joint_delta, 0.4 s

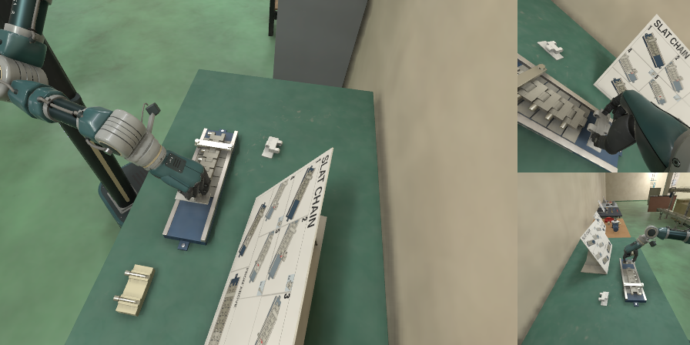R joints -47 16 78 92 62 -58 -21, 11 -658 980, 1 0 -100, 63 -77 1, 23, tips 16 20 124, 15 72 126, 6 45 63, -10 43 56, -22 42 51. Torso joints 889. Base. Camera -145 -1059 1611, 40 43 -81, 75 -66 2

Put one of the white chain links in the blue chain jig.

R511495488482488519490485t501512498i502487497m500500500r500500500l501499500 B500500500
